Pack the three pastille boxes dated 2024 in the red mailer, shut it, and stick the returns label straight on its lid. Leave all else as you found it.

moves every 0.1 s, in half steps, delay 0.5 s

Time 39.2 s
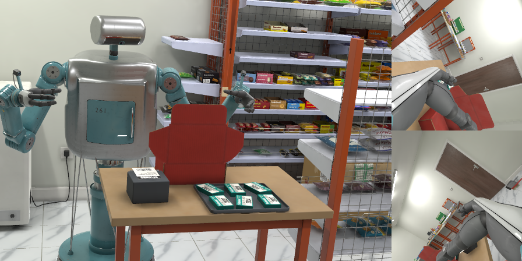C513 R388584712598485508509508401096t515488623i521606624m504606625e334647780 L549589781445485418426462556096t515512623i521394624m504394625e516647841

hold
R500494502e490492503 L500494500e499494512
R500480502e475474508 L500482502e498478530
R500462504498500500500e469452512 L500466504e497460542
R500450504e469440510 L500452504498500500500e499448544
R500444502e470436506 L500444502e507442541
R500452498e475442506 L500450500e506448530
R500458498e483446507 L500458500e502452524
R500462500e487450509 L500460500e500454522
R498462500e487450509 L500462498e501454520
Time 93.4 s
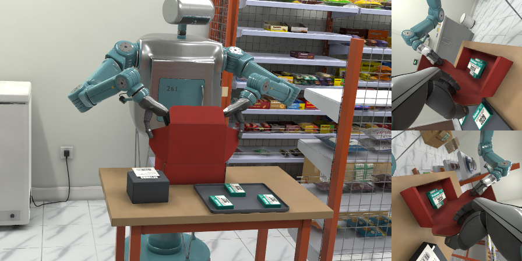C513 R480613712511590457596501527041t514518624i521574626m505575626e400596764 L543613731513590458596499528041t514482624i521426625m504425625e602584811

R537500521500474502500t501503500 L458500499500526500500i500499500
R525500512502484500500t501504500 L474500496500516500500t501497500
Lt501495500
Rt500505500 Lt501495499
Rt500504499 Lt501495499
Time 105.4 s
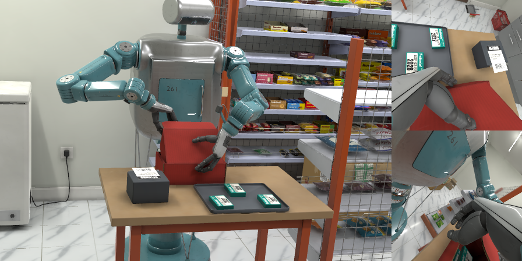C513 R485618766517597517581477553014t515532624i522561626m504561625e393588763 L514631720417546532482425563093t516506624i521398625m504397625e568594792

R520486477508530501500
R509492489 Lt497498500
hold
hold
hold
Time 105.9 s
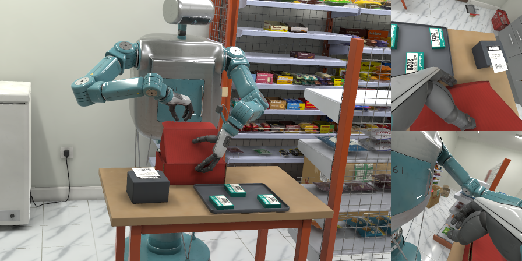C513 R497608767509587549595477522014t515532624i522561626m504561625e404587757 L514631720417546532482424563092t516505624i521398625m504397625e568594792

R504512496500502500500t500503500i500496500m500497500
R509522491498504500500t500504500i500494500m500496500
R509522487t500504500i499494499m500496500
R505520482498500500500t500504500i499493499m500495500
R503522490496500500500t500504500i500494500m500495500
R500528500492500497500t500504500m500495500
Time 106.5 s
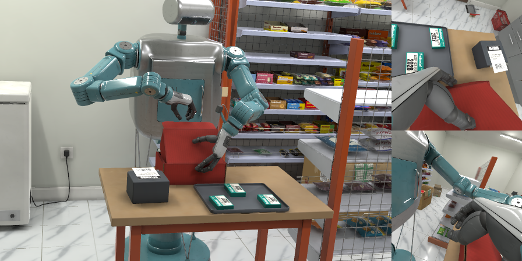C513 R499607766513586549596477515013t515532624i522560626m504561625e404588757 L514631720417546532482424563092t516505624i521398625m504397625e568594792

R498530502490500497500t500504500m500495500
R498530498488500497500t500504500
R500530496488500497500t500502499i499498499m500499499 Lt497499500
R500532496488500497500t500506498i499495498m500497499e492504505
R500530494488500497500
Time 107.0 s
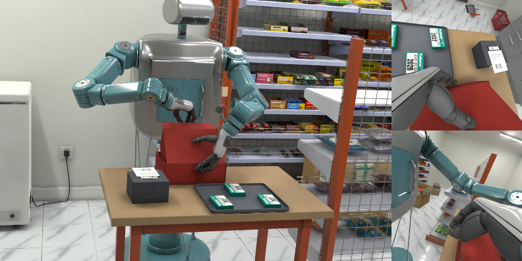C513 R500614763514588546596476515000t516538624i521552626m504554625e405590758 L514631720417546532482424563092t516505624i521398625m504397625e568594792

R503528490488500497500t500504499i500497499m500498500
R503528488488502497500m500499499
R503528486488502497500 Lt497499500
R503526484488500495500
R505526482486500495500
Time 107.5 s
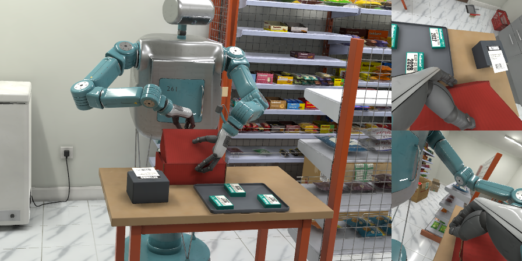C513 R500622762517592537595475518000t515541624i521550625m505551625e403592760 L514631720417547531481425563092t515505624i521398625m504397625e568594792

R505524482486500497500
R505522480486500497500
R506520478486500497500 Lt498499500
R506518478488502497500
R505512486492502497500
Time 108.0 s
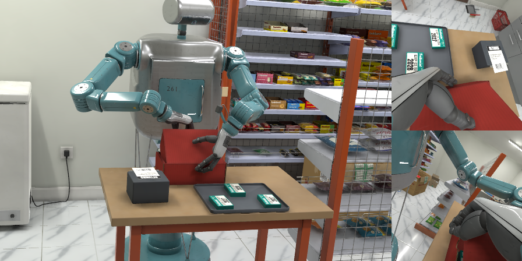C513 R501629758520594526594474521000t515541624i521551626m505551625e403595761 L514631720417547531481425563092t515505624i521398625m504397625e568594792

hold
R500502500500500500500 Lt499499500
hold
hold
hold
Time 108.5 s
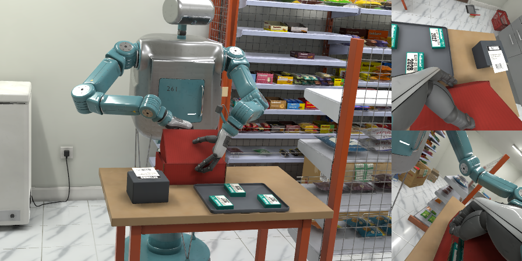C513 R503634753523596515594474524000t515541624i521551626m505551625e403596762 L514631720417547531481425563092t515504624i521398625m504397625e568594792

R500500498
Lt500499500
hold
hold
Lm501500500
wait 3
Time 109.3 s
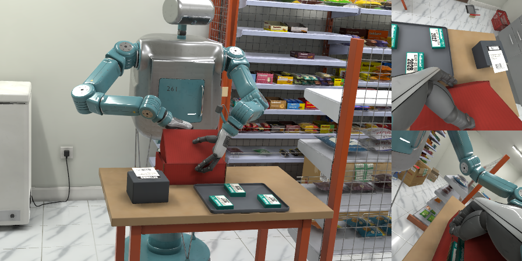C513 R503634753523596515594474524000t515541624i521551626m505551625e403596762 L514631720417547531482425563091t515504624i521398625m504397625e568594792

Lm499500500
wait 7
Lt500500501
hold
hold
L500502502490502497500
Rt501501499i500500499m499502500 L498504506482502495500t500500499
Rt500494500i500507500m499508501 L497508510478502494500
Rt500489500i500513500m500514501 L495510512476502492500
Rt500488500i500513500m500512500 L495512514474500492500t495498500
Rt500492500m500511500 L495512514474500492500t494498500
Rm500508500 L495512514474500492500t494498500
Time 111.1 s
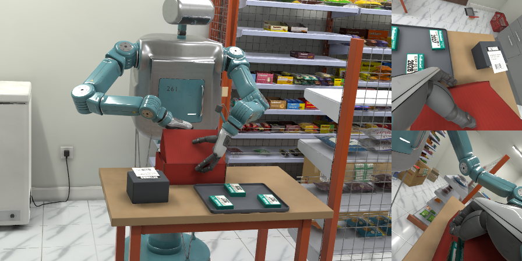C513 R503634753523596515594474524000t515541624i521551626m505551625e403596762 L514631720418550529481429568092t518505624i521398625m504397625e570596794

R498498504 L495512512473500492500t493498500
R486490523498496500500 L497514512473500492500t493498500
R471482540494490498500m499501500 L497514512473500492500t493498500
R451480541484472493500m499498500 L497514510473500492500t493498500
R434480525473454488500m500497500 L497514510473500492500
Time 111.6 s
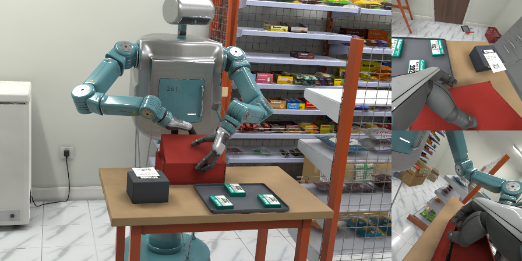C513 R503634753523596515594474524022t515529624i521565625m504566625e403596762 L514633723422560518477446581092t519505624i521398625m504397625e575602801

R418484500461446485500m500497500 L499514508473500492500
R405492479455444487500 L499514508474502492500e512516529
R405498461449446488500m500499500 L500512506480502495500e511510521
R411502451443450490500 L500508504486500495500
R424510444438454494500 L500506502492500497500
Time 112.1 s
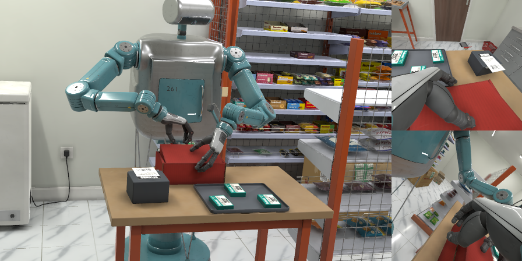C513 R493630760525596508586474544023t515528624i521565625m504567625e394593765 L513636725426567502474469591091t515503624i521398625m504397625e579609809

R438514441436458499500e467470518 Lt497500500
R456516437434462503500
R471518432433466505500 Lt498500500
R483520425433468509500
R492518417431472515500
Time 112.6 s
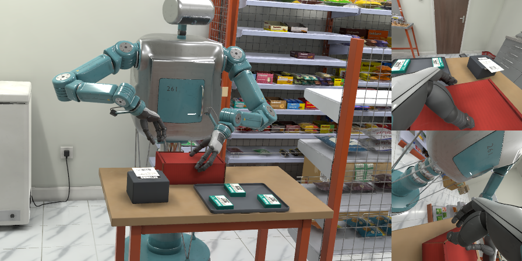C513 R470629749538589476553500585022t515528624i521565625m504566625e380586772 L513637725429570492474484595091t514503624i521398625m504397625e581611813

R500518412430474519500
R505518406432474523500
R509520404438476528500
R511520409442480530500 Lt498500500
R509518428456486525500
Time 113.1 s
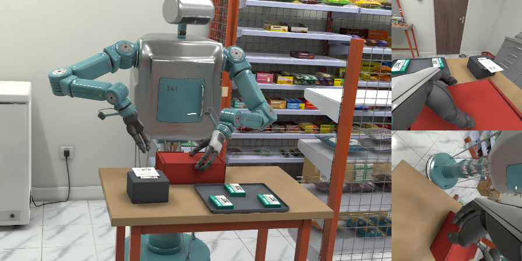C513 R463633729546566441524555580022t515528624i521565625m504566625e378583773 L513637725429570492474484595091t515504624i521398625m504397625e581611814

R507512452471490516500
R504506476485496509500
hold
hold
L500504500
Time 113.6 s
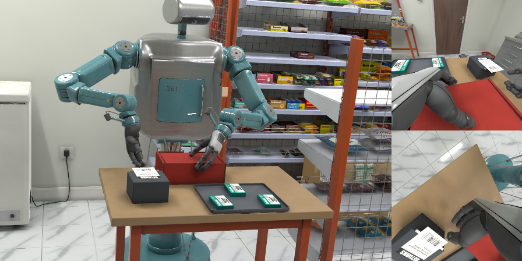C513 R465637705548540422492590542022t515528624i521565625m504566625e386588768 L513637725429570492474484595091t516504624i521398625m504397625e581611814

R502500498 L500502500
R505502488 L502494498
R508502478 L504484496
R508502474 L506478494t500502500
R508502476 L506476494t501504500
R510502479 L507478492t501504500
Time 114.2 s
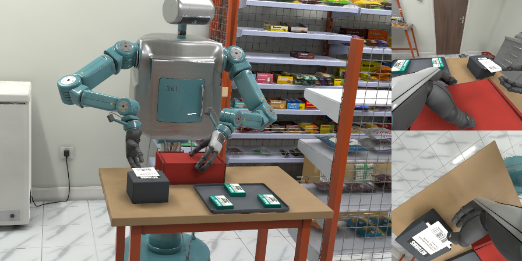C513 R466638702548537421488593536022t515528624i521565625m504566625e388589767 L513637725429570492474484595091t516504624i521398625m504397625e581611814

R508500478 L504482494t501503500
R505500486 L502490498
hold
hold
hold
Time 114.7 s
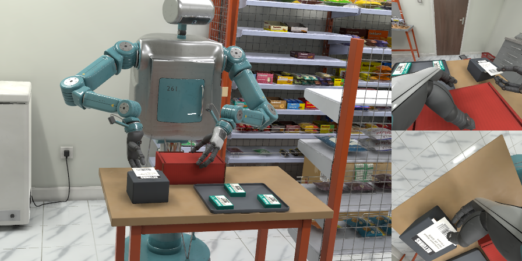C513 R468638696548537421488593536022t515528624i521565625m504566625e392590765 L514632724429570492474484595095t514507624i521398625m504397625e582609812

Rt500504500i500495500m500495500
hold
Ri500495500m500495500
Rt500503500i500495500m500495500
Rt500503500i500495500m500495500
Ri500495500m500495500
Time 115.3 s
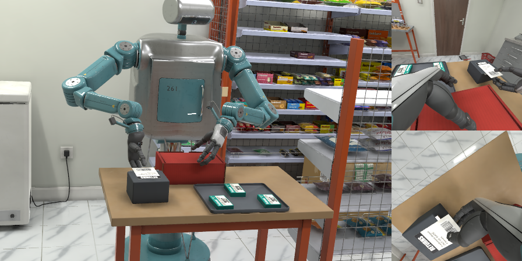C513 R468638694548537421488593536021t515529624i521565625m504565625e393590764 L515631724429570492474484595096t515509624i521398625m504397625e582609812

Rt500503501i500494500m500495500
Rt500503501i500494500m500495500
Rt500504500m500495500
Rt500506500m500497500
Rt500506500
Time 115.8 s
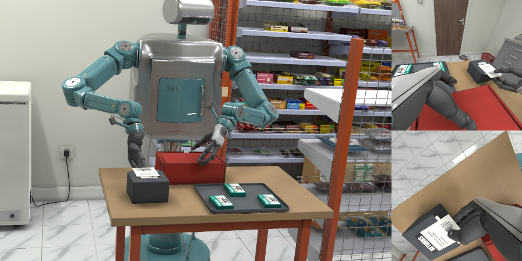C513 R468638694548537421488593536007t515534624i521556626m504556625e393590764 L515631724429570492474484595096t515509624i521398625m504397625e582609812

Rt500505498i499496499m500498499
Rt501510496i499493497m500496497
Rt501513495i499490496m501494497
Rt501513495
R498494502t501514495 L502498498498502498500t500494500i500503500m500505500
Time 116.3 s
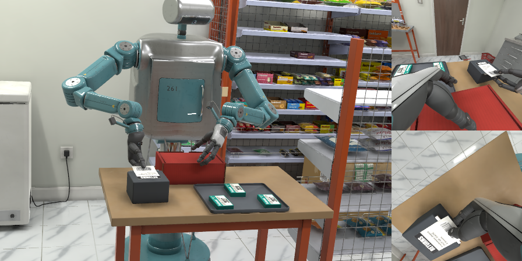C513 R468638694548537421488593536000t515538625i522551626m504552626e393590764 L515631724429570492474484595096t515509624i521398625m504397625e582609812

R498482506 L506496494494508496500
R495472510 L508492495490516493500t500495500i500504500m500505500
R495468512 L510490495487522491500t500495500i500504500m500505500
R497468510 L512490495485526489500t500494500i500504500m500505500
R497470510 L512490495485528489500t500494500i500503500m500505500
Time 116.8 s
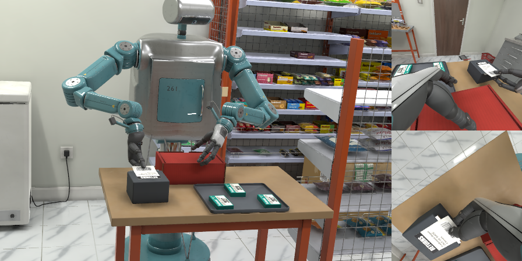C513 R468638694548537421488593536000t515539624i522549625m505550625e393590764 L515631724429570492474485595094t515507624i521399626m504398625e582608812

R497470510 L510490497485528489500t500494500i501503500m500505500
R497470510 L508490499483528489500t500494500i501503500m500505500
R497470510 L508492501483528489500t500495500i500503500m500505500
R495470510 L508492503483528489500t500495500i500504500m500505500
R497470512 L508492503481528489500t500495500m500505500
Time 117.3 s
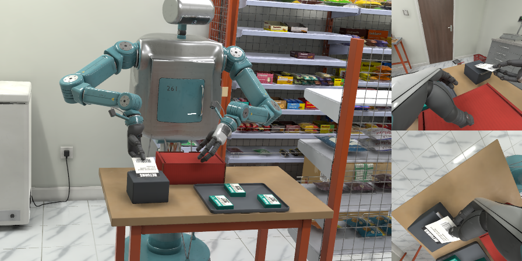C513 R467630697548537421488593536000t515539624i522549625m505550625e391587764 L518629722434575497494498600077t515498624i521406626m504407625e585604810

R499470514 L506492502481528489500i500504500m500505500
R507474519500502500500 L506494504481528489500t500496500i500503500m500505500
R518480527500504500500 L506496506481528489500t500496500i500504500m500505500
R530488534500504502500 L506494506481526489500t500496500i500504500m500505500
R537496539500504502500 L506494506481526489500t500497500i500504500m500505500
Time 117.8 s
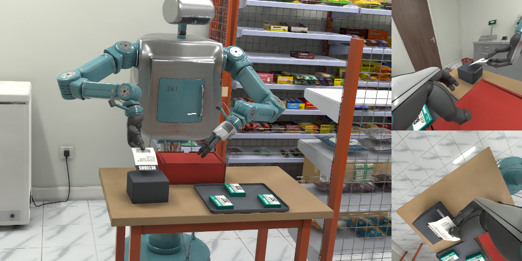C513 R467622700548537421488593536000t515539624i522549625m505550625e388583764 L520627723442582500520514597063t515490624i521411626m504414625e588600809

R543500541 L506496504481528489500t500497500i500504500m500505500
R543502543502502500500 L506496504481528491500t500497500i500504500m500505500
R541502543502502500500 L506494506481526491500t500497500i500504500m500505500
R541500541502504502500 L505496508479526488500t500497500i500505500m500505500
R541498543 L506496506479526488500t500496500i500505500m500505500
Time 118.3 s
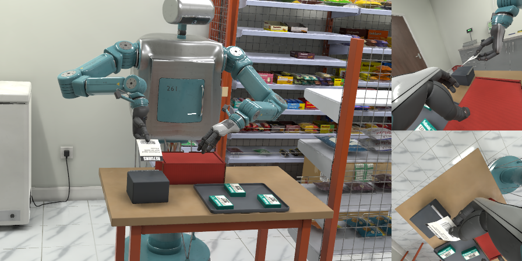C513 R472617707546537419488593536000t515539624i522549625m505550625e391584762 L522625724451587499545527585051t515485624i521416626m504422625e590598808

R541496543504502500500 L506496506479526488500i500506500m500505500
R539494543504502500500t502513496 L506494506479524488500t500496500i500506500m500505500
R537492545504502500500 L508496507479524488500t500496500i500506500m500505500
R537492545 L508496507479524488500t500496500i500506500m500505500
R539494543504500500500 L508496507477524488500t500496500i500506500m500505500
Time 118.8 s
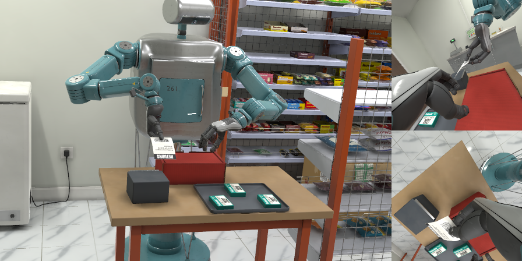C513 R483617718543539419488592537000t515539624i522549625m505550625e400587759 L524624726459591493567535565039t515481624i521423626m504430625e589598808

R539498543504500500500 L506494506477524488500t500496500i500506500m500505500e508492499
R539504543504502500500 L506496506477522486500t500496500i500507500m500505500
R539508543504502500500 L508496505479520486500t500496500i500507500m500505500
R539510541504500500500 L508498505481518489500t500495500i500507500m500505500
R535514537 L506498504485514491500t500495500i500507500m500505500
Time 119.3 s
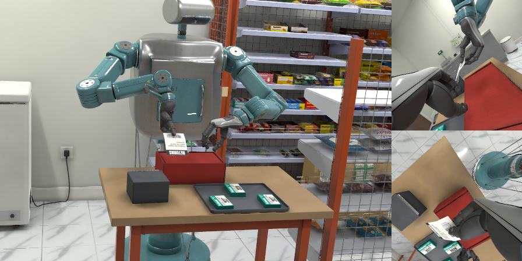C513 R493616730542541419489591541000t516539625i522549625m505550625e412589756 L526623727466592482583538541025t515475624i521432626m504437625e590597808

R528512528502500500500 L504500502488510493500t500495500i500507500m500506500
R517508517 L502498500492506495500t500495500i500507499
L500498500496504498500t500495500
Lt500495500
R500500500 Lt500495500
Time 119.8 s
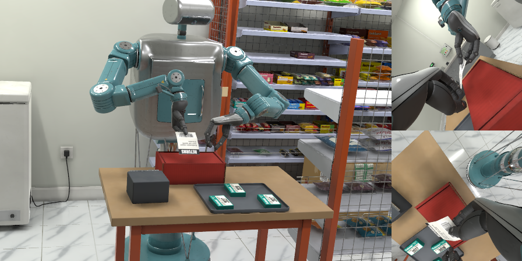C513 R503618741541544420489589543000t516539625i522549625m505550625e424593755 L528622728472591471592534518010t515469624i521442626m504445626e592596808

Lt500495500
R500508498 L488504497t500498500
R501520492502500500500 L468508494t501489496i499508497m500504498
R501528490506500500500t502514495 L453512489t503475488i498517492m501509495
R501530492508498501500 L447514488t504471485i498521490m501510494
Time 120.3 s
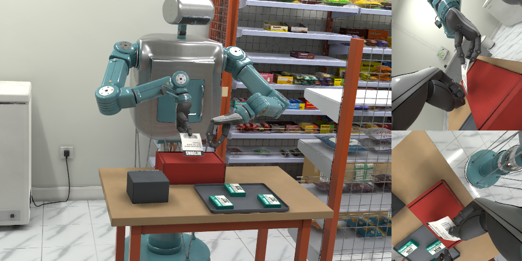C513 R505619743541544420489589544000t516539625i522549625m505550625e427594755 L528622728473591468593533514000t515462625i521449625m504449626e592596808

R500528496512500503500 L447514488500498500500t503480491i498515494m500505497
R500524498516500503500 L447514488t501490495i498509496m499502499
R500518500516500503500 L455520491t500498499i499503499m499499501
R500514502516500503500 L470528494t500502500i499500500m500498501
R500510502512500503500 L486532497m500498501
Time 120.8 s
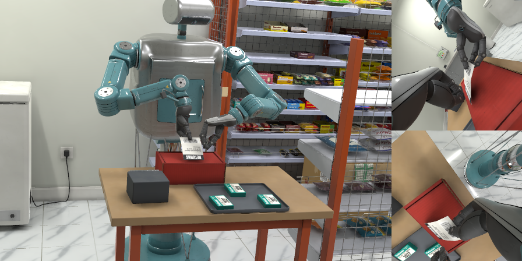C513 R506624742541547422488588547000t516539625i522549625m505550625e426595756 L519624726473591468593533514000t515456623i522450625m505452624e587597804

L496532498t500500499
L498528500
L500522500
L500514500
Lt502485494i499511495m501505497
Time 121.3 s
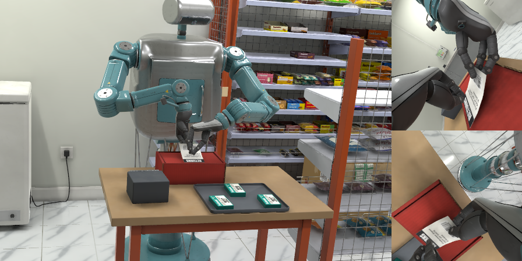C513 R506629742540558429486580558000t516539625i522549625m505550625e426596757 L510630724473591468593533515000t515459623i522449626m504451625e580600802

L500512500t504472486i498521489m501511494
Lt506465479i497526485m501514492
hold
Rt501507498i499496499m500498499 Li498524485
Rt499500500i500499500m500499500 Li498525485m501513492
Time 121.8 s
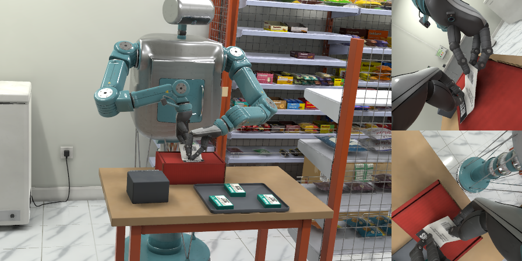C513 R506630742540559429486580558000t516539625i522549625m505550625e426596757 L510634724473591467593533515000t514457622i522450625m504450625e579602802

Rt500499500i500501500m500501500
Rt500498500i500502500m500502500 Lt508469481
Rt500498500i501506501m500503500 Lt508468481
Rt500498499i500505500m500503500 Lt506474485i498520489m501511494
Rt500494499i501516501m500509500 Lt504481490i499515493m500508496
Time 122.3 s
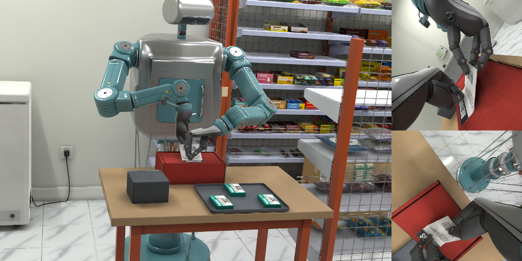C513 R505630742540559429486580558000t516538625i522550626m505551626e426596757 L509634723472590468593534515000t513453621i521452624m504451625e578602802

Rt500495500i501516500 Lt503489494i500510496m501505498
Rt500498500i500519498 Lt503497497i501505498m502502499
Ri499508498m499502500 Lt501504500i502500500m501500500
Ri499498500m499501500 Lt500506501i499498501m500499501
Ri499493501 Li500497501
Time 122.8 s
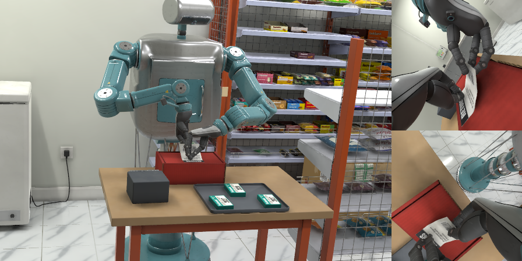C513 R505629742540559429486580558005t515534624i522553626m505555625e426596757 L509634724472590468593534515000t512452621i520452624m502451625e578602802

hold
Ri500497500
Lt502495498i500502499m500503498
R500500504m500500499 Lt504479491i498513494m501508495
R497500510 Lt507467481i497521487m501513492
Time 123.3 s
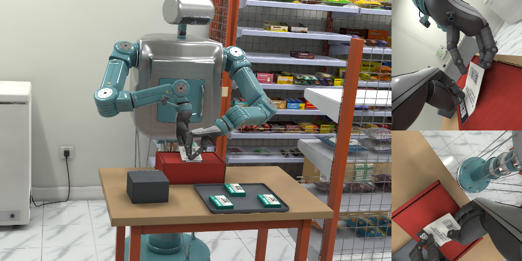C513 R506630742539559429486580558016t515532624i521564625m504562626e426596757 L510634723472591468593534515000t513457621i523452625m503450626e579602802

R495500516 Lt508466480i499522486m502513492
R493500518 Lt510467481
R493502516 Lt508472485i500518489m497516491
R493502516m500500501 Lt508477488i499514492m499516492
R493502518 Lt508481492i499512494m500515493
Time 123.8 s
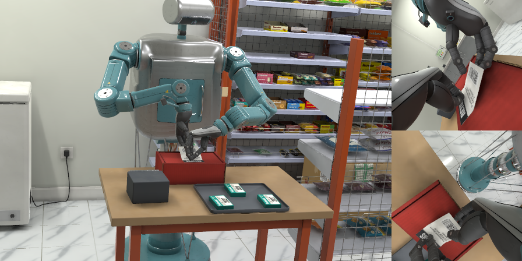C513 R505630743540559429486580558015t515532624i521562626m504562625e426596757 L509635724472591468593534515000t509455620i518455623m504449626e578602802

R493500518 Lt507486495i499509496m501513494
R495500512 Lt506493497i500504498m502509495
Lt504501500i501498501m502503497
Lt502504501i501496502m500505498
Lt502504501
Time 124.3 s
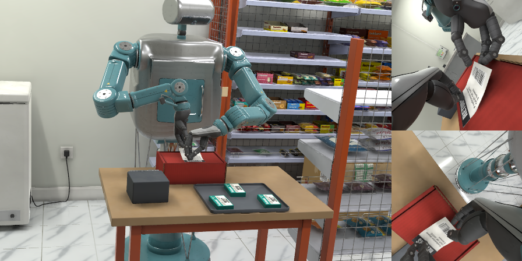C513 R503630748540559429486580558015t515532624i521562625m504562625e424597757 L509634723472590467593534515000t510451620i520457623m502448627e578602802

R500500500
Lm501504498
hold
hold
L506510494t502502501i502496502m500503499
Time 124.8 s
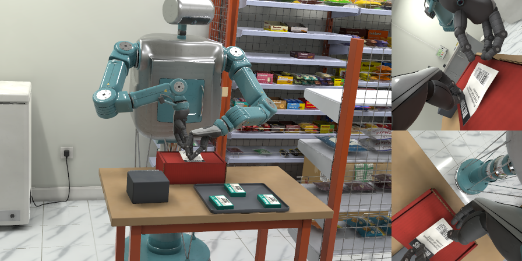C513 R503630749540559429486580558015t515532624i521562625m504562626e424598758 L510634723473590467593534515000t511454621i522455624m503449627e578602802

L511510491
L506510506500498498500t501502500
L498512528i501498501e521506520
L491512545e526508526
L488512553
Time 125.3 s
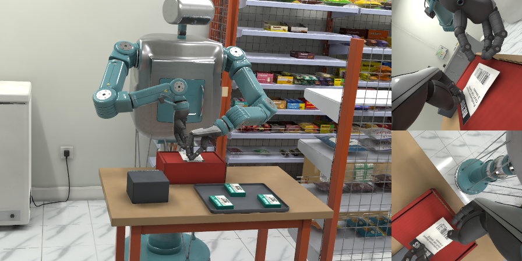C513 R503630750540559429486580558015t515532624i521562625m504562626e424598758 L510634723472591468593534515000t511455621i522455624m503449627e578601802

L486512549
R500500502 L489512543
R495498516 L494512530i500499500
R488498531
R483498535502498500500 Li500499500
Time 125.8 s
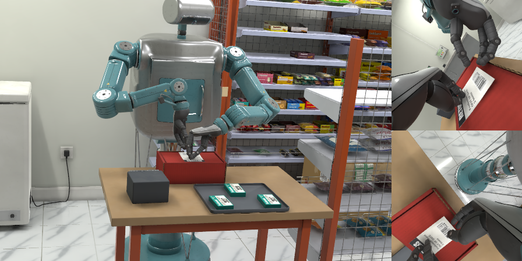C513 R503630750540559429486580558015t515532624i521562625m504562626e424598758 L509634730473590467593533516000t512457621i524452625m503450627e583603806

R482498531504496500500 L500510506i500498501m500499499
R471496508506494498500 L497510518
R455494479508492499500 L494512532t502496500i500501500m501504498
R437490449508490497500 L491512539t502497500
R425486432506488494500 L489512541i499502499
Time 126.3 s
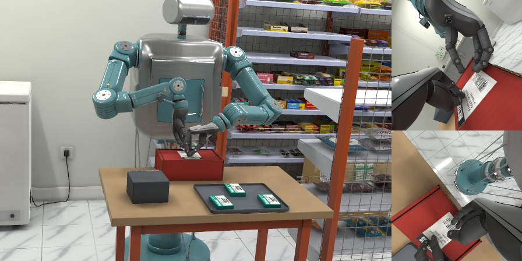C513 R501629755540559430486580559015t515532624i521562625m504562626e423599758 L507634735473590467593533516000t512457621i523453624m503450627e585604809

R415482430505488492500 L491512539t502497500
R408480435501490492500 L491512535
R406478443497490490500 L494512524t503497500i499502499
R407476451493490489500 Lt503496499m501502497
R421480462491492489500 Lt503495499i499503499
